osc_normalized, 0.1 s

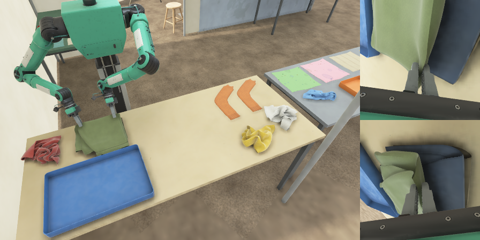R 396 -264 874, 52 18 -83, -85 10 -51, 8. L 395 -52 871, 58 0 -81, -81 0 -58, 7. Base. Camera 1511 7 1870, -66 23 -72, 36 93 -2

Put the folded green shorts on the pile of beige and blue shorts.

[-0.040, -0.007, -0.030, 0.011, -0.024, -0.008, 0.93, -0.037, 0.001, -0.028, 0.003, -0.029, 0.000, 0.89, 0.000, 0.000, 0.000]
